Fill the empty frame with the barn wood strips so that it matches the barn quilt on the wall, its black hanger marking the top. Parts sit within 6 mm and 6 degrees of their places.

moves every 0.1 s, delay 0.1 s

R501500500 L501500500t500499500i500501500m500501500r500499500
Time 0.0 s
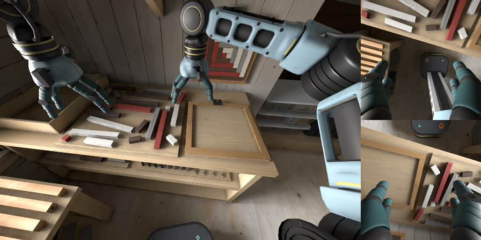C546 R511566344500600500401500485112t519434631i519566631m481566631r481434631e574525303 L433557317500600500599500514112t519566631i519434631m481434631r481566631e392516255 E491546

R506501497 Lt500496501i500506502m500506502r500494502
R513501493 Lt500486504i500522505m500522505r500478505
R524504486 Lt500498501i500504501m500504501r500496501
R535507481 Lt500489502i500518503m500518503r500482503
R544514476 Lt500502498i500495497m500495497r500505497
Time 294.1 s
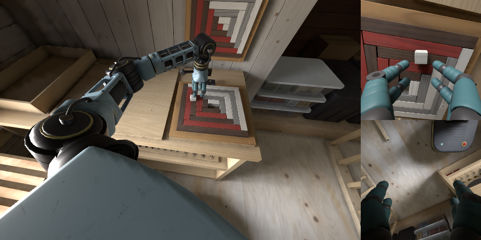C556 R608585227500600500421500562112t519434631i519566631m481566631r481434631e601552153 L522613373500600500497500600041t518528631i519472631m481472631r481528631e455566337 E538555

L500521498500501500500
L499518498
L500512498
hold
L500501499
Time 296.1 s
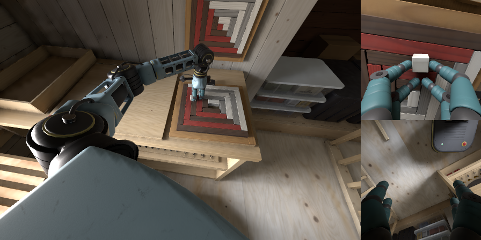C556 R608585227500600500421500562112t519434631i519566631m481566631r481434631e601552153 L522621373500600500498500600028t518521631i519477631m481491631r481509631e455569336 E538555

Lt500497500i500504499m500503499r500497499
Lt500492497i500512496m500509495r500491495
Lt500488496i500519493m500516491r500484491
Lt500487495i500521492m500517490r500483490
hold
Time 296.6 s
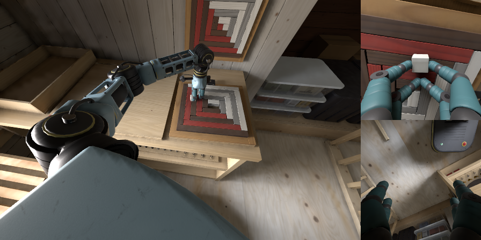C556 R608585227500600500421500562112t519434631i519566631m481566631r481434631e601552153 L522621373500600500498500600024t518519630i519479631m481494630r481505630e455569336 E538555

hold
L500492498
L502484498
L510479494501501500500
L521480489500502500500
L535485483500504500500
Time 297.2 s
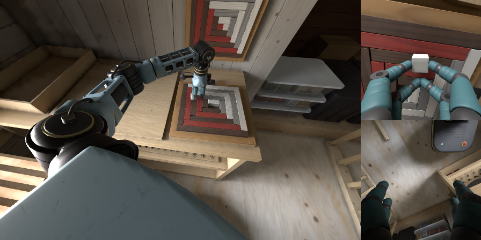C556 R608585227500600500421500562112t519434631i519566631m481566631r481434631e601552153 L524617372500600500499500600024t518519630i519479631m481495630r481505630e457567337 E538555

L546491479500505500500
L551499477500507500500
L552505476501507500500
L546509478500507500500
L540509481501505499500
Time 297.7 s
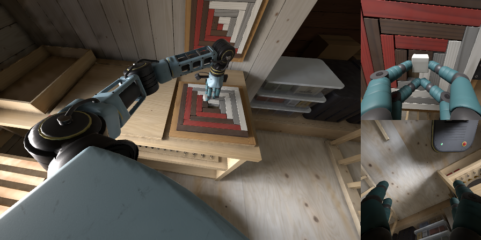C556 R608585227500600500421500562112t519434631i519566631m481566631r481434631e601552153 L543615364499600500507500600024t518519630i519479631m481495630r481505630e474567335 E538555

L530507486501504499500
L522505489501503499500
L512502493
hold
hold
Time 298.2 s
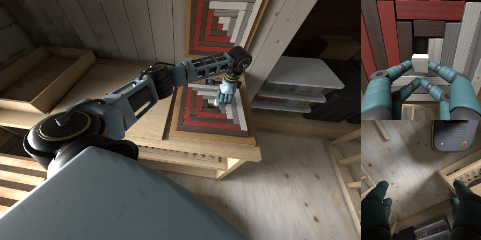C556 R608585227500600500421500562112t519434631i519566631m481566631r481434631e601552153 L553618360500600500512500599024t518519630i519479631m481495630r481505630e481567332 E538555

L500499498
hold
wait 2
L500505499500499500500
L500509500500498500500
L500512500
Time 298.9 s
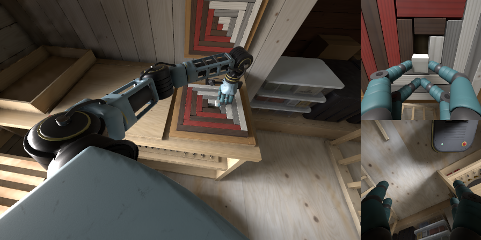C556 R608585227500600500421500562112t519434631i519566631m481566631r481434631e601552153 L554618359500600500512500599024t518519630i519479631m481495630r481505630e481567332 E538555

L500511499
L500510499
L499508498
L499507499
L500505498t500491497i500516495m500512494r500488494
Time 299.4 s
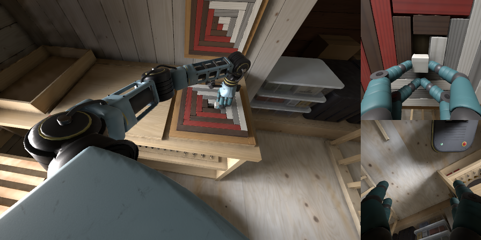C555 R608585227500600500421500562112t519434631i519566631m481566631r481434631e601552153 L553623360500600500510500599024t518519630i519479631m481495630r481505630e482569331 E538555

Lt500497499i500505499m500504498r500496498
L500501498t500501500i500499500m500499500r500501500
Lt500503500i500497500m500497500r500503500
Lt500504500i500495500m500495500r500505500
Lt500508500i500490500m500483500r500517500
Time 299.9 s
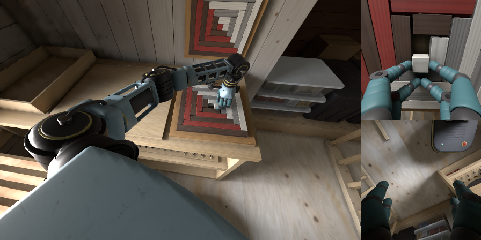C555 R608585227500600500421500562112t519434631i519566631m481566631r481434631e601552153 L554624360500600500510500599028t518521631i519478631m481493630r481507630e482569331 E538555

Lt500509501i500489501m500484501r500516501
Lt500509501i500490501m500487501r500513501
Lt500504500i500493500m500492500r500509500
Li500495500m500494500r500506500
Li500497500m500495500r500505500
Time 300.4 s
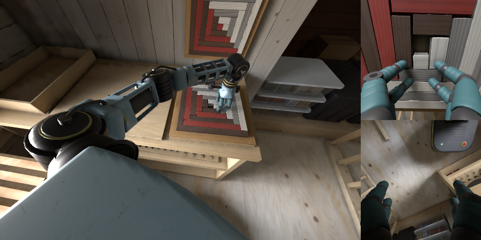C555 R608585227500600500421500562112t519434631i519566631m481566631r481434631e601552153 L554624360500600500510500599049t518532631i519467631m481476631r481524631e482569331 E538555

Lt500499500i500499500
Lt500498500
Li500501500
Lm500499501r500500501
Li500502501
Li500503501m500500501
Lt500497500i500506500r500499500
Lt500495500m500501500
Lt500496500i500506499m500501500r500498500
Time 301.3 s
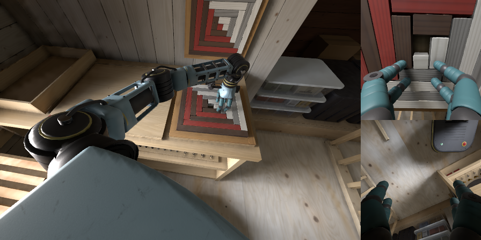C555 R608585227500600500421500562112t519434631i519566631m481566631r481434631e601552153 L554624360500600500510500599046t518529631i519467632m481473631r481528631e482569331 E538555

Li500505499r500498500
L500499499i500503500m500502500r500497500
L499491499i500502500
L495482498
L481477497
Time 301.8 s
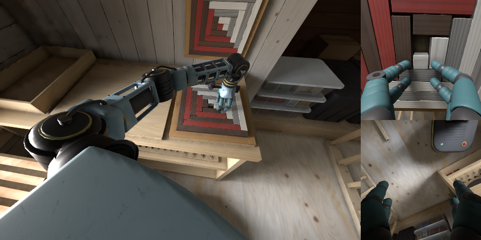C555 R608585227500600500421500562112t519434631i519566631m481566631r481434631e601552153 L554623360500600500510500599036t518526631i519474631m481474631r481526631e482569331 E538555

L464478495500501500500t500502500i500498500m500498500r500503500
L446485494500502500500
L435491493t500502500
L429497493499503501500
L427499492
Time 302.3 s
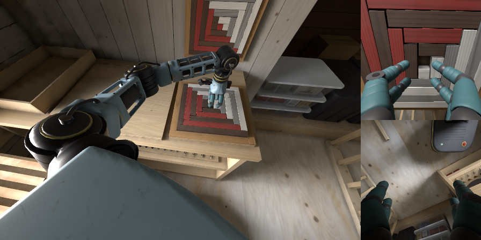C556 R608585227500600500421500562112t519434631i519566631m481566631r481434631e601552153 L536616358501600501512499599039t518528631i519472631m481473631r481528631e459569336 E538555

L426500492499503501500
L426500492499503501500
L426499492499503501500
L426499492499503501500
L426499492499503501500
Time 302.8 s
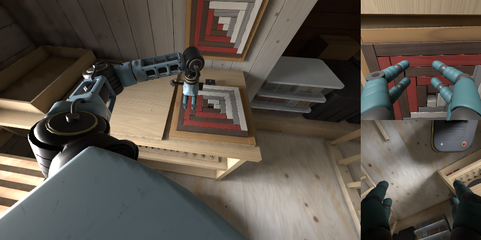C556 R608585227500600500421500562112t519434631i519566631m481566631r481434631e601552153 L506616356501600501516499599040t518528631i519472631m481472631r481528631e429565332 E538555

L426500492499503502500
L426500492499503501500
L426499492499503501500
L426499492
L426499492499502501500
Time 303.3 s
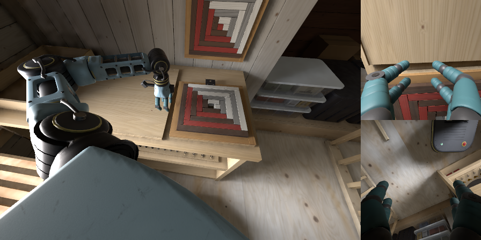C556 R608585227500600500421500562112t519434631i519566631m481566631r481434631e601552153 L476616353501600501520499598040t518528631i519472631m481472631r481528631e405549317 E538555

L427499493500503501500
L427499492
L427499492500503501500e482465453
L427499492e486472455
L427499492500503500500e490479459
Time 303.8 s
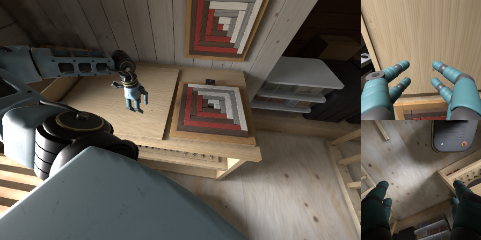C555 R608585227500600500421500562112t519434631i519566631m481566631r481434631e602552153 L449616351500600501523499597040t518528631i519472631m481472631r481528631e396534300 E538555

L427499493e493483463
L427499492500503501500e495487467
L428499492500503501500
L428499492
L428499492500503501500
